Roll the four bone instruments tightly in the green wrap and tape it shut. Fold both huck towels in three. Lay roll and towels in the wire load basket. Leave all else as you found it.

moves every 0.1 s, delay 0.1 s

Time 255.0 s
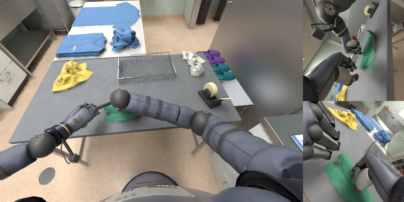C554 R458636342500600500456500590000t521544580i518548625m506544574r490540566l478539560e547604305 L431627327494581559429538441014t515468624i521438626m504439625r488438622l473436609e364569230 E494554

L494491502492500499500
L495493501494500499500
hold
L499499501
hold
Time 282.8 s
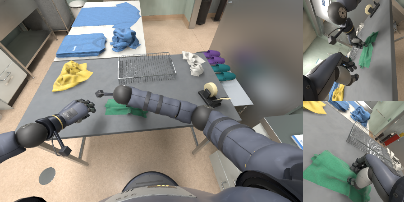C554 R470639354497600500504500600029t515525624i521570625m504568625r488567622l472574610e548601309 L429625328496586552430534437014t515468624i521438626m504439625r488438622l473436609e363563233 E494554

hold
Ri500501500r500498500l500497500
R501501500t500504500i500499500m500498500r500495500l500495500
Rt501506499i500498500
R500499500
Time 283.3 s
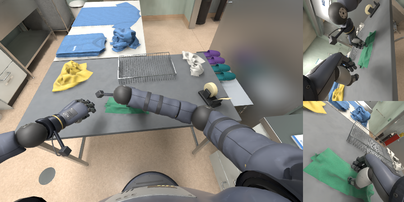C554 R470639354497600500504500600027t515528624i521570625m504569625r488566622l472568609e549601309 L429625328496586552430534437014t515468624i521438626m504439625r488438622l473436609e363563233 E494554

Rt500502500m500498500r500498500l500498500
R500499500t500499500l500498500
R500499500
R500499500r500499500
R500499500t499494501i500501500m500503500r500506500l500506500
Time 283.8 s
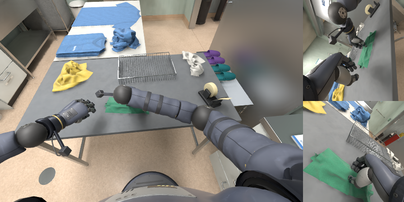C554 R470639354497600500504500600023t516530623i521568625m504567625r488564622l472565609e548601309 L429625328496586552430534437014t515468624i521438626m504439625r488438622l473436609e363563233 E494554

R500499500m500503500
R500499500
Rt500498500
hold
hold
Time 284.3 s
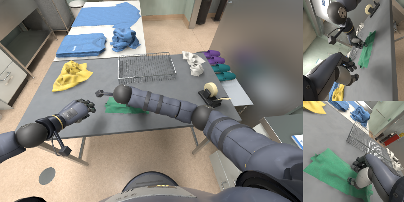C554 R470638354497600500504500600030t515525624i521569625m504570625r488570622l472571609e548601309 L429625328496586552430534437014t515468624i521438626m504439625r488438622l473436609e363563233 E494554

hold
hold
R500499500t500499500i500501500m500501500r500502500l500502500
R500495500t500490500i500510500m500509500r500510500l500510500
R500491499t500485500i500515500m500514500r500513500l501513500
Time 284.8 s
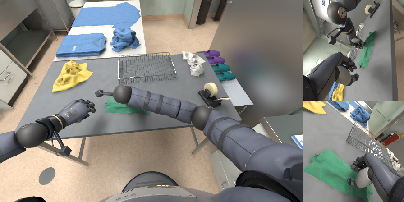C554 R470637354497600500504500600035t515522624i521572625m504572625r488573622l472574609e548600309 L429625328496586552430534437014t515468624i521438626m504439625r488438622l473436609e363563233 E494554

R501487499501500501500r500512500
R503486499502500501500
R505487498503499502500l500503500
R506489496505499503500
R507490495506499504500
